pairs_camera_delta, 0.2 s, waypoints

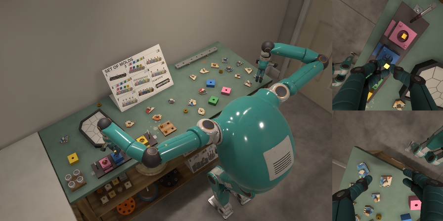R 612 -223 1760, 8 64 76, -42 71 -56, 67, tips 0 -43 145, 12 42 147, -12 42 147. L -282 219 1498, 7 64 77, -90 -30 33, 0, tips 0 10 146, 12 -12 148, -12 -3 145. Base. Camera 1354, -7 -64 -76

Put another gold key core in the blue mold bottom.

R: position x=+0 y=+0 z=+1 rotation rx=-0.7 ry=-0.3 rz=+0.1 grip=+1 thumb thumb_x=+0 thumb_y=+0 thumb_z=+0 index index_x=+0 index_y=+0 index_z=+0 middle middle_x=+0 middle_y=+0 middle_z=+0 | L: position x=+0 y=+3 z=+4 grip=+1 thumb thumb_x=+0 thumb_y=-7 thumb_z=-3 index index_x=+0 index_y=+11 index_z=-4 middle middle_x=+0 middle_y=+0 middle_z=+0 | base forward=+0 left=+0 turn_left=+0.0
